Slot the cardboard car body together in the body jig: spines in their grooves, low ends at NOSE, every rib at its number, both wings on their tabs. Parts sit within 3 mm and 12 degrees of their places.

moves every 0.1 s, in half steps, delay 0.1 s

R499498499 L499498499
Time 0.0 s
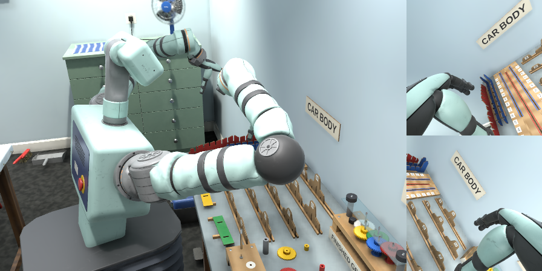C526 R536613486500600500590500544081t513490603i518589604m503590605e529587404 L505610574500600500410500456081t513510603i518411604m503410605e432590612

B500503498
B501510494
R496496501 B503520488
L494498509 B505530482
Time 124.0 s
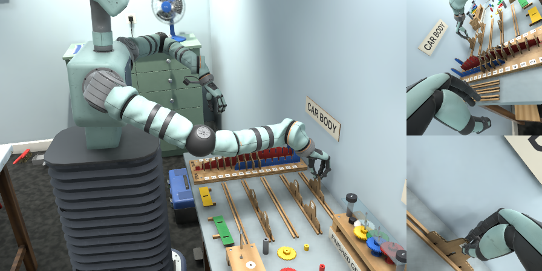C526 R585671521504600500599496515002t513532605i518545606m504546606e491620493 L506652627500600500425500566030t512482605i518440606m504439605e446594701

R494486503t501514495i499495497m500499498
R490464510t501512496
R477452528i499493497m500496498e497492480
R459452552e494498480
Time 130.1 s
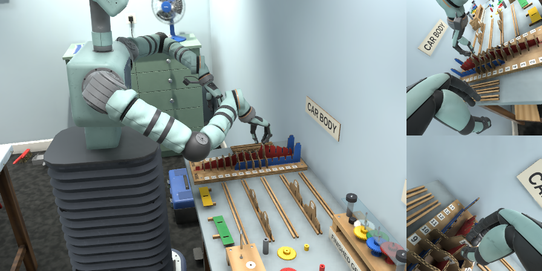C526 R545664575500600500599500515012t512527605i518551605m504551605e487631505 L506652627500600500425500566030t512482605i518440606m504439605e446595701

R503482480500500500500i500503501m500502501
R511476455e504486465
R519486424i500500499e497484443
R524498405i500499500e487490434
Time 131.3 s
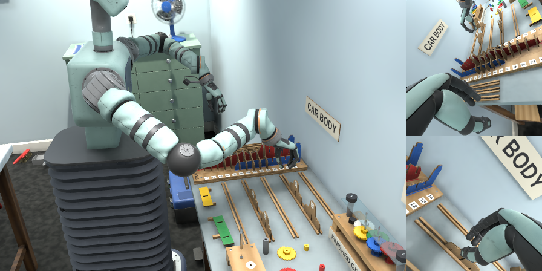C526 R560664525502600500599498515013t512527605i518552605m504552606e480624475 L506652627500600500425500566030t512482605i518440606m504439605e446594701

R528504404
R526504405
R526502405500500497500
R524502411
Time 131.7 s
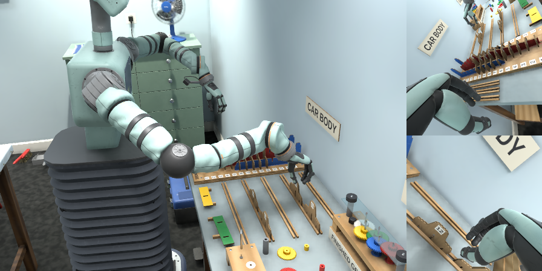C526 R567665504502600501599498516013t512527605i518552605m504552606e476621468 L506652627500600500425500566030t512482605i518440606m504439605e446594701

R519502424
R515502442
R510504462
R504504479
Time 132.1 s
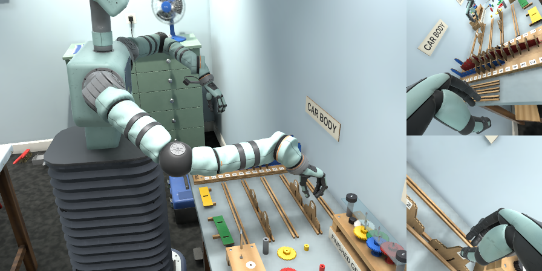C526 R571666489503600501599497516013t512527605i518552605m504552606e476618466 L506652626500600500425500566030t512482605i518440606m504439605e446594701

hold
hold
hold
hold
hold
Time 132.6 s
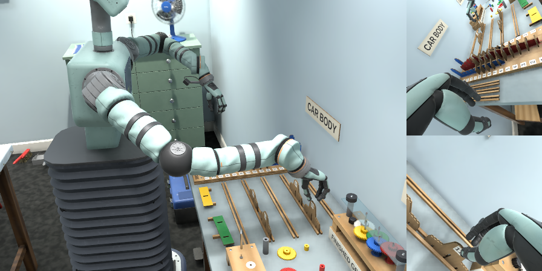C526 R572667486503600500599497516013t512527605i518552605m504552606e476618466 L506652627500600500425500566030t512482605i518440606m504439605e446594701

R497496503
hold
R499496501
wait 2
R497508500
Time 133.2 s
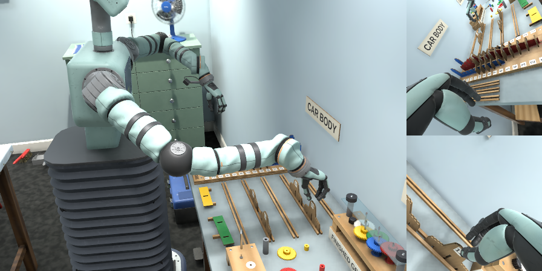C526 R572667487503600500599497516013t512527605i518552605m504552606e476618466 L506652627500600500425500566030t512482605i518440606m504439605e446594701

R496520499
R496520499
R497514497t500504500i500497500m500496500
R499506499500502500500t500506500i500494500m500494500
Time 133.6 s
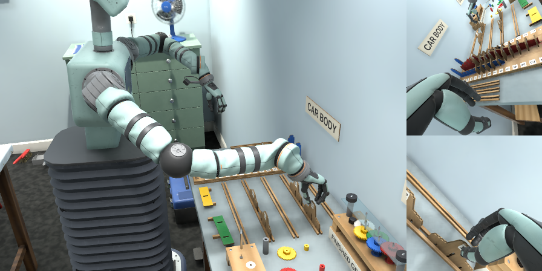C526 R572671487503600500599497516013t512527605i518552605m504552606e476620467 L506652627500600500425500566030t512482605i518440606m504439605e446594701

Rt500506500m500494500
Rt500506500i500494500m500494500
Ri500495499m500497499
Rt501505498i500497498m500498498
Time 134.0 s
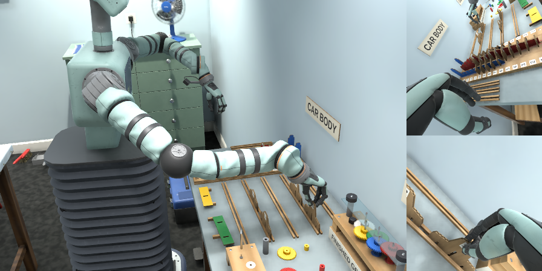C526 R572672486503600500599497515003t512532605i518547606m504547606e476620468 L506652627500600500425500566030t512482605i518440606m504439605e446594701

Rt501510496i499496498m500497498
Rt501512495i499495498m500496498
R497492500i499494498
R496474501i499492497m500494497
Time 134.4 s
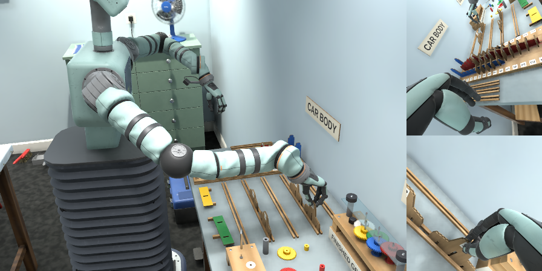C526 R572672486503600500599497515000t513534604i518546605m503546606e476620468 L506652627500600500425500566030t512482605i518440606m504439605e446594701

R494450509
R492432528m501495498
R487424550
R485428564501500499500
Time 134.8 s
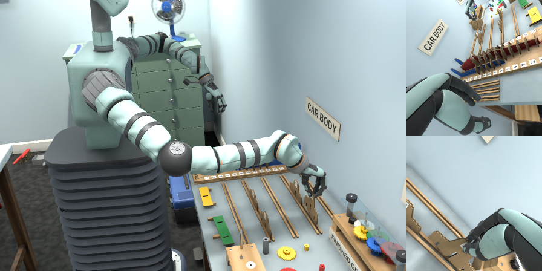C526 R571663489503600500599497515000t512533604i517545605m503545605e476617465 L506652626500600500425500566030t512482605i518440606m504439605e446594701

R485440575
R482460586
R481482593
R481490596
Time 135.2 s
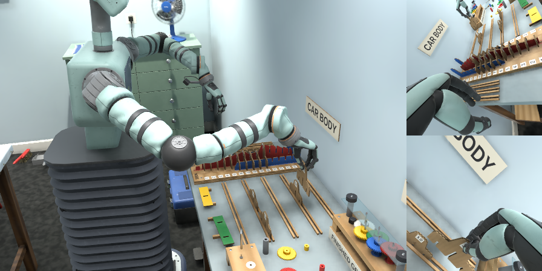C526 R568650506504600501599496515000t512533604i517545605m504545606e478614466 L506652627500600500425500566030t512482605i518440606m504439605e446594701

R479490598
R479490598500498497500
R478490596
R479490595
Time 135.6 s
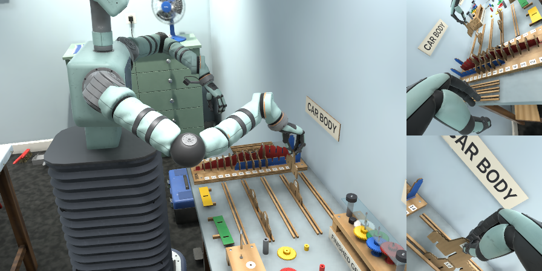C526 R564649528505600500599495515000t512533604i517545605m504545606e483617474 L506652627500600500425500566030t512482605i518440606m504439605e446594701

R481492596
R479490598e530500561
R478490596
R479492595501500499500
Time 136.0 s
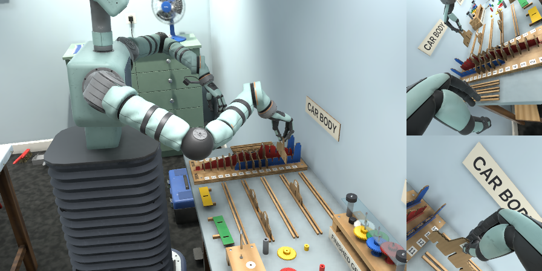C526 R559647549505600500599495515000t512533604i517545605m504545606e489618487 L506652627500600500425500566030t512482605i518440606m504439605e446594701

R481494593
R483496582
R485500567
R489508542
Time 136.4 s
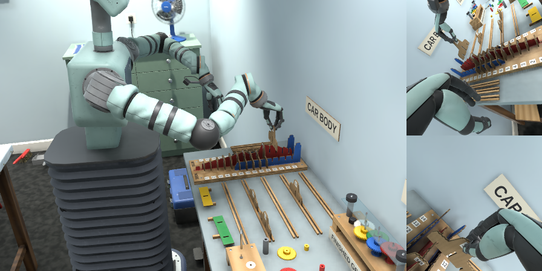C526 R556647568506600501599494515000t512533604i517545605m504545606e494618502 L506652627500600500425500566030t512482605i518440606m504439605e446594701

R494514520
R496510504
hold
hold
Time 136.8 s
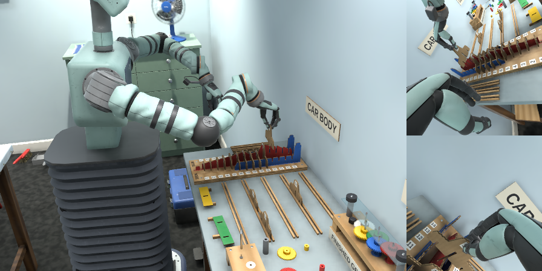C526 R554650577506600501599494515000t512533604i517545605m504545606e494620507 L506652627500600500425500566030t512482605i518440606m504439605e446594701

hold
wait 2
R499498496
R500498494
hold
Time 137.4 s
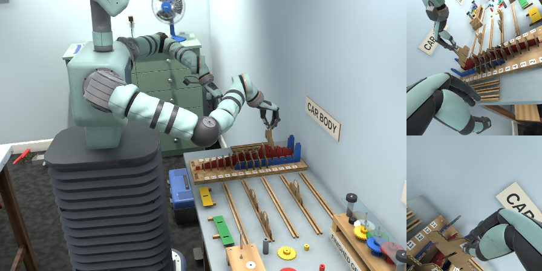C526 R554650576506600501599494515000t512533604i517545605m504545606e494620507 L506652627500600500425500566030t512482605i518440606m504439605e446594701

R497496497
hold
hold
R497498497499498499500
R497500497499494496500
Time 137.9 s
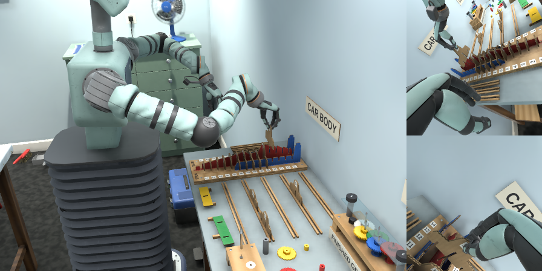C526 R554650576506600501599494516000t512533604i517545605m504545606e494620507 L506652627500600500425500566030t512482605i518440606m504439605e446594701

R497500497500494497500
R497502497500496500500
R497514497500498500500
R497530497
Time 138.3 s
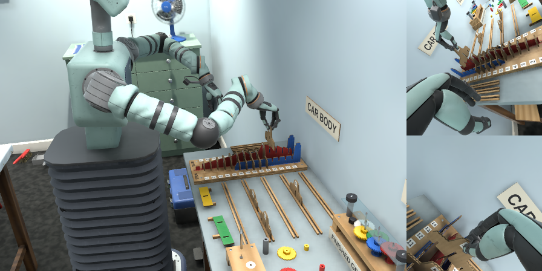C526 R554651576507600500598493519000t512533604i517545605m504545606e493620506 L506652627500600500425500566030t512482605i518440606m504439605e446594701

R499536499
R499534499503500500500
R497530497
R499526496
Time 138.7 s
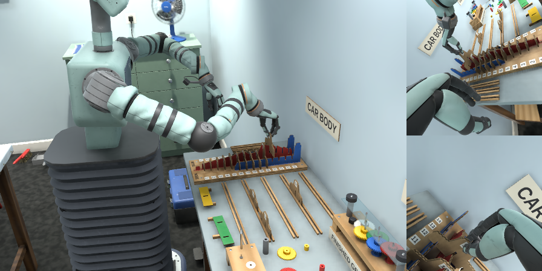C526 R554658576507600501598492519000t512533604i517545605m504545606e492623506 L506652627500600500425500566030t512482605i518440606m504439605e446594701

R499524499t500511496i500494498
R499522499
R497520497
R497518497e500500500
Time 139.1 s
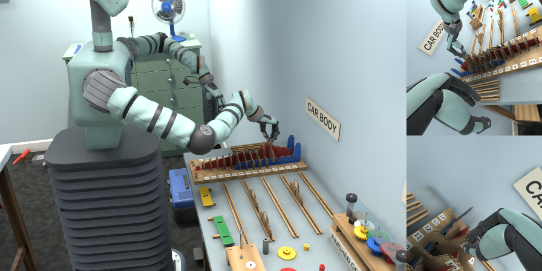C526 R554663576507600502598492519000t512533604i517545605m504545606e491625506 L506652627500600500425500566030t512482605i518440606m504439605e446594701

R499512499
R499506499
hold
hold
